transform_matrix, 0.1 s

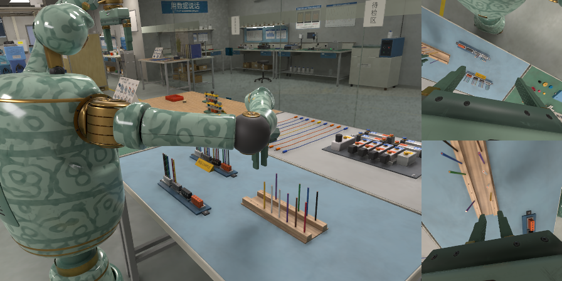R 501 -357 982, 0 0 -100, -97 23 0, 26. L 333 103 1369, 0 0 -100, 0 100 0, 110. Base. Camera -286 -863 1405, 70 63 -34, 66 -75 -6
right matrix: -0.227 -0.974 0.004 0.501 -0.974 0.227 0.000 -0.357 -0.001 -0.004 -1.000 0.982; gripper: 0.026
left matrix: -1.000 -0.001 0.003 0.333 -0.001 1.000 -0.003 0.103 -0.003 -0.003 -1.000 1.369; gripper: 0.110
base: 0.000 0.000 0.000

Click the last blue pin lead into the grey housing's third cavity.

right matrix: -0.236 -0.972 0.000 0.514 -0.972 0.236 -0.013 -0.409 0.012 -0.003 -1.000 0.981
left matrix: -1.000 -0.001 0.003 0.333 -0.001 1.000 -0.003 0.103 -0.002 -0.003 -1.000 1.369
